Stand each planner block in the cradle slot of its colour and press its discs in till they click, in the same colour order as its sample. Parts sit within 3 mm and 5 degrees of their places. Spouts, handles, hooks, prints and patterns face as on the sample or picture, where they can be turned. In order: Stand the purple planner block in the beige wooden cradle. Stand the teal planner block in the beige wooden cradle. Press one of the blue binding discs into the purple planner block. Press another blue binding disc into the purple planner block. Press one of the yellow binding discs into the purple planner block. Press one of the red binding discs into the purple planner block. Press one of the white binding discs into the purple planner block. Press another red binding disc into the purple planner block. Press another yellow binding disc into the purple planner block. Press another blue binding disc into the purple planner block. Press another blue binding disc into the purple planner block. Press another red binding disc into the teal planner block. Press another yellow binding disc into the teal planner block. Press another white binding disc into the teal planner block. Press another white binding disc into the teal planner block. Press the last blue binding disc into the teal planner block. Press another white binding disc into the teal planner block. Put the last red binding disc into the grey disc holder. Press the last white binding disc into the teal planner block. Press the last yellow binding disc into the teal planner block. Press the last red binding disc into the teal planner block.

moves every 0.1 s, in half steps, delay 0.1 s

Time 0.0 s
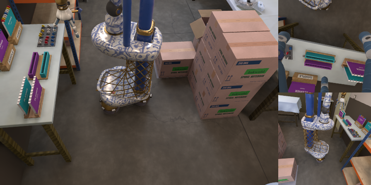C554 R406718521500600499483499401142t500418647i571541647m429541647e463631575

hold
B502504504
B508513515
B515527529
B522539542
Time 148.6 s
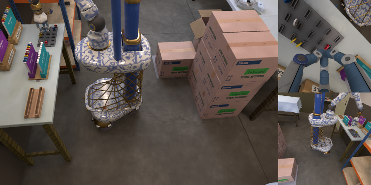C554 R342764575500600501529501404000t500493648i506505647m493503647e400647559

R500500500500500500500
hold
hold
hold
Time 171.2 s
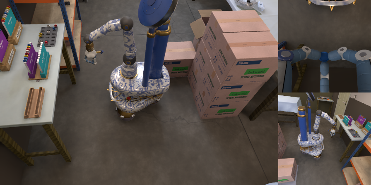C554 R421836568500600500462500408017t500483634i514508632m486508632e493734567

R500484500e500484500
R500474500t500503497i496498497m504498497e497470501
R500464500e497458501
R500454500e500456500
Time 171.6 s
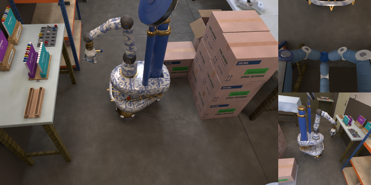C554 R421832568500600500462500408017t500483633i514508632m486508632e493731567

R500444500e505454499
R500448500e504456500
R500454500e502458501
R500458500e500458500
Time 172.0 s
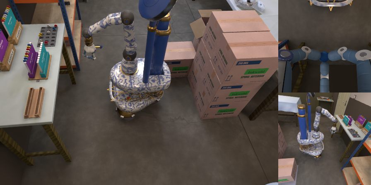C554 R421821567500600500462500408017t500483633i514509632m486508632e494722567

R500456500e501458498
R500458500e500458500
R500458500e500458500
R500460500e498458499
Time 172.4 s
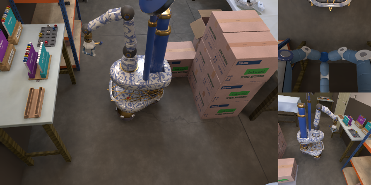C554 R421812567500600500462500408017t500483633i514509632m486508632e494713567

R500456500e500458500
R500460500i497497498m504497498e499458502
R500458500e500458500
R500458500e498458499
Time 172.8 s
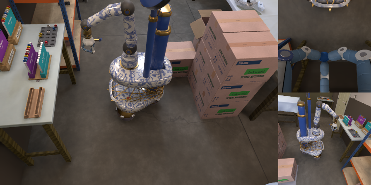C554 R421804567500600500462500408017t500482633i514508632m486508632e494704567

R500458500e500458500
R500458500e500458500
R500458500e500458500
R500458500e500458500
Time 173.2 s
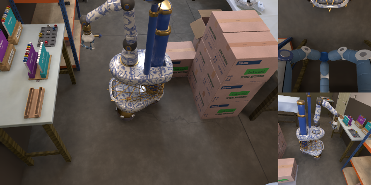C554 R421795567500600500462500408017t500482633i514508632m486508632e494696567

R500458500e500458500
R500460500e497458501
R500468500e495458501
R500480500e493466500
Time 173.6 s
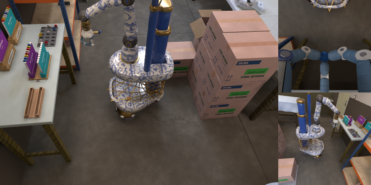C554 R421786567500600500462500408017t500482633i514508632m486508632e494687567

R500490500
hold
R500498500
hold
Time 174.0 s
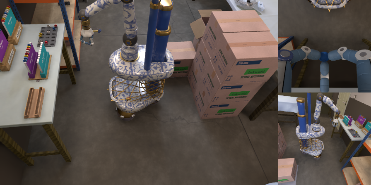C554 R421785567500600500462500408017t500482633i514508632m486508632e493683567

hold
R500496500
R500490500e500490500
R500480500e500480500
R500468500e499468502
R500458500e500460500
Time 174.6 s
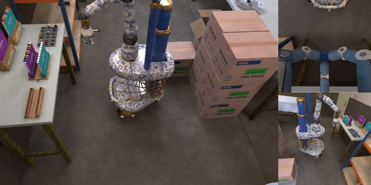C554 R421782567500600500462500408017t500482633i514508632m486508632e493681567

R500448500e503454499
R499446502e505454499
R500450500e503456499
R500456500e500458500
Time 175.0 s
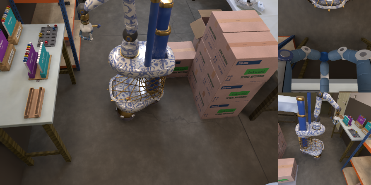C554 R421772567500600500462500408017t500482633i514508632m486508632e494672567

R500458500e500458500
R500456500e500458500
R500458500t500504497i497496498m503497498e500456500
R500458500e500456500
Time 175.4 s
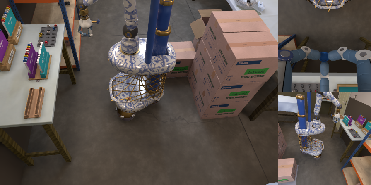C554 R421763567500600500462500408017t500482633i514508632m486508632e494663567

R500456500e500456500
R500454500e502456501
R500458500e500458500
R500458500e500458500
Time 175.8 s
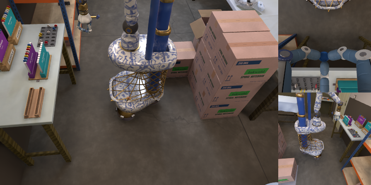C554 R421754567500600500462500408017t500482633i514508632m486508632e494654567

R500458500e500458500
R500458500e500458500
R500458500e500458500
R500458500e500458500
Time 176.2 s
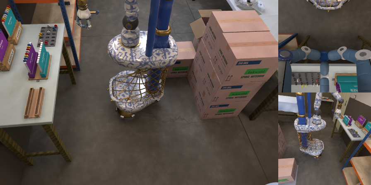C554 R421745567500600500462500408017t500482633i514508632m486508632e494645567

R500460500e500458500
R500460500e500458500
R500462500e497458501
R500472500e493460500
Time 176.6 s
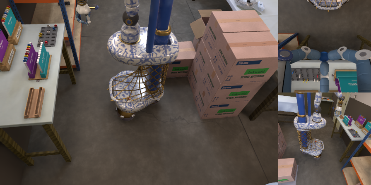C554 R421737567500600500462500408017t500482633i514508632m486508632e494636567

R500484500e495474501
Ri498496498m502497499
hold
hold
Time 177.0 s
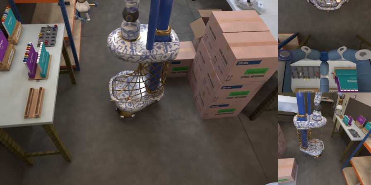C554 R421733567500600500462500408017t500482632i514507632m486508632e493631567

hold
Ri496499497m503497497
B503501500
B509503500
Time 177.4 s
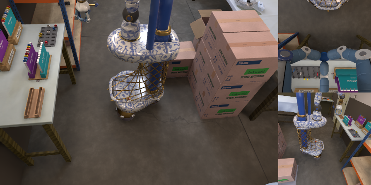C554 R421733567500600500462500408017t500483632i515506632m485508633e493631567

B518507500
B525510500
B532512500
B538513500
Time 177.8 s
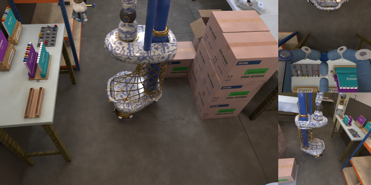C554 R415733564500600500462499408017t500483632i514507632m485507633e487631564

B542515500
B545517501
B547518501
B548517500
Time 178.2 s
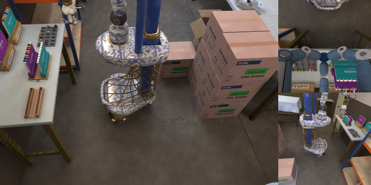C554 R399733556500600500462499408017t500483632i514507632m485507633e471631556

B546516500
Rt500503499i497499499m505497497 B543516500
B539515500
B534513500
